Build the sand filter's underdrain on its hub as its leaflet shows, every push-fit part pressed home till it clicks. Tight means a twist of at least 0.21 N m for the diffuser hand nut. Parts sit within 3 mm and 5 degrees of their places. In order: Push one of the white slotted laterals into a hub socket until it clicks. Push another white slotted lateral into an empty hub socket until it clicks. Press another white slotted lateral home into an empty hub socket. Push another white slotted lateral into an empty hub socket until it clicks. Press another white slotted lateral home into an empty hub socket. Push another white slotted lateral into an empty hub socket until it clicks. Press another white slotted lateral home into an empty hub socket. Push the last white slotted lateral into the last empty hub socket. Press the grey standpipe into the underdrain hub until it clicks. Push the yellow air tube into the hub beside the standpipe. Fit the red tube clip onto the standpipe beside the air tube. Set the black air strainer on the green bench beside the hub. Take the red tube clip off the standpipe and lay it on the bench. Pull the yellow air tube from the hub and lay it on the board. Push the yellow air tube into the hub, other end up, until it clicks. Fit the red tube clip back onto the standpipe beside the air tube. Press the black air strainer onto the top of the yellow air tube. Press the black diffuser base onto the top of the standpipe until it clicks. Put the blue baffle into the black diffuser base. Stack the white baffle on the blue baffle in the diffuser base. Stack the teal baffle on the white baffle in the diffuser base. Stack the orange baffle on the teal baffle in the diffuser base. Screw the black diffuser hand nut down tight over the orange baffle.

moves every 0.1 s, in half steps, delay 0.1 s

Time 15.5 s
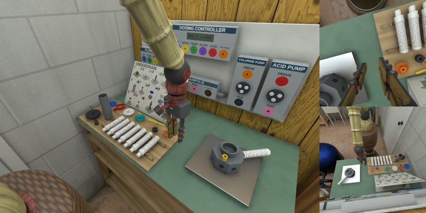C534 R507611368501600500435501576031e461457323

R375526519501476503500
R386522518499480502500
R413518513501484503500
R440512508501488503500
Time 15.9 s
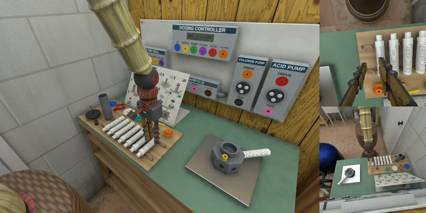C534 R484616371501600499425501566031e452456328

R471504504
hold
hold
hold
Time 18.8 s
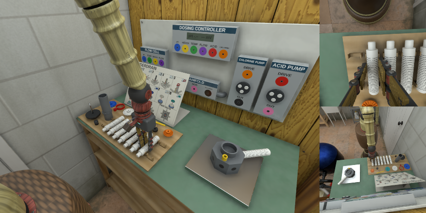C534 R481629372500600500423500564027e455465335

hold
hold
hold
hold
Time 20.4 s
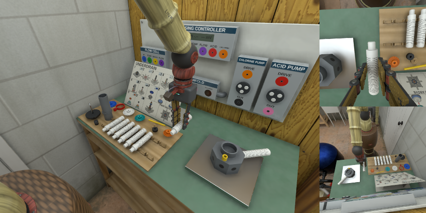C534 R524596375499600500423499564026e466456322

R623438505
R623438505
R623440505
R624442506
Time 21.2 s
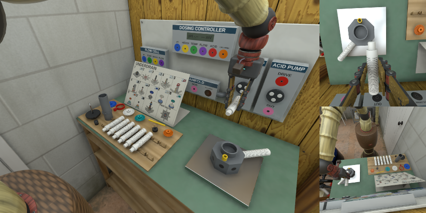C534 R576581378499600500423499564026e492476324

R556610499
R526626497
R503628495
R494622495
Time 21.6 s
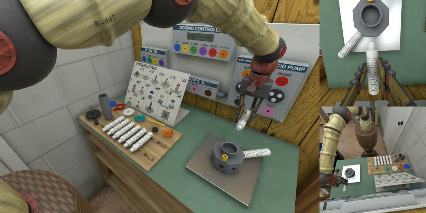C534 R584605377499600500423499564026e501493327

R493602496
R493576496
R494544499
R494516499
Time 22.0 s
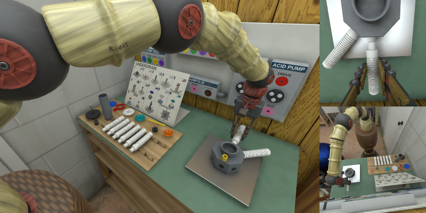C534 R584622377500600500423500564026e503502329

hold
hold
hold
hold
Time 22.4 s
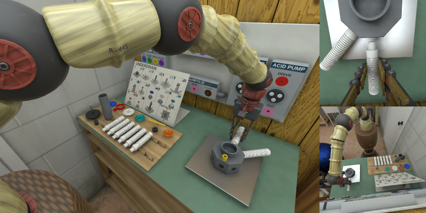C534 R584622377500600500423500564026e503502329

hold
hold
R494494499
hold
hold
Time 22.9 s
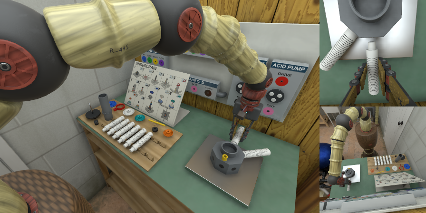C534 R583622377500600500423500564026e503502329

hold
R494498495
R490500493
R487498489
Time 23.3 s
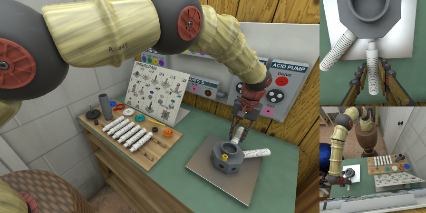C534 R583623376500600500423500564026e503501328

R489496490
R490494488
R488496488498498499500
R489496490
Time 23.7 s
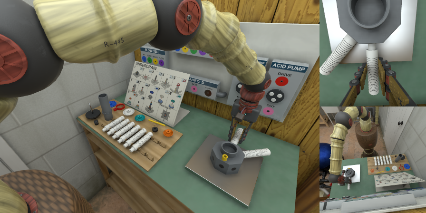C534 R581623374500600500423500564026e502499328

hold
R494494495499500502500
hold
hold
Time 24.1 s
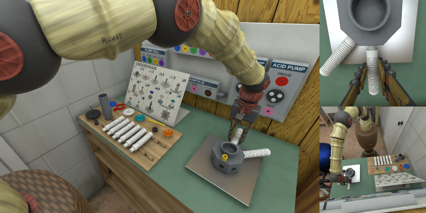C534 R581623374501600501423500563026e502498327

R489496490
R484496483496500503500
R479496479
R479496479496500504500
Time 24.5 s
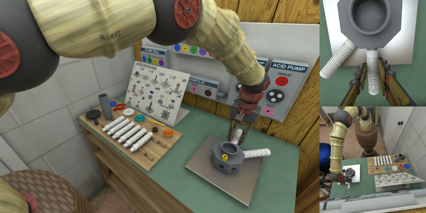C534 R580623373501600500423500563026e501496327

R478496476493500505500
R475496474492500507500
R478496478
R480496481
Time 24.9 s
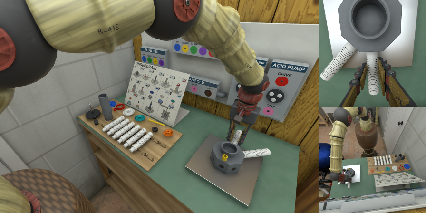C534 R579623372501600500423501563026e500494326

R487496489496500504500
R493494496499500502500
R497494501
R499496502502500501500
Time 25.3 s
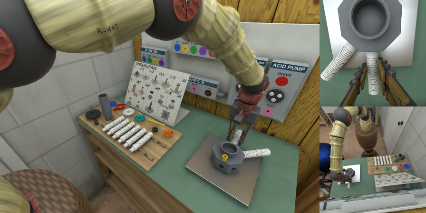C534 R579623372501600500423501564026e501495326

hold
hold
R499496502500500500510
R499496502500500500505
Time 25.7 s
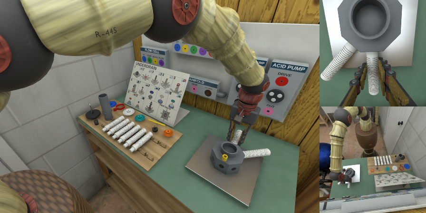C534 R579623372501600501423500564026e501496326

hold
hold
hold
hold
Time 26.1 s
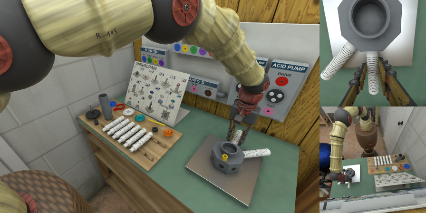C534 R579623372501600501423500564031e501496327

R496492498
R496480498
R495464497
R482440500
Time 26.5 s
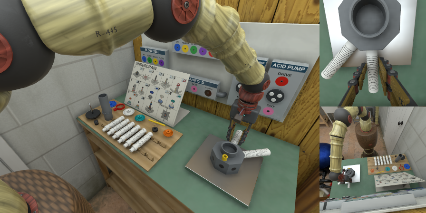C534 R579620372501600501423500564031e501494326

R462424501
R426428506
R394450506
R376474508499500502500
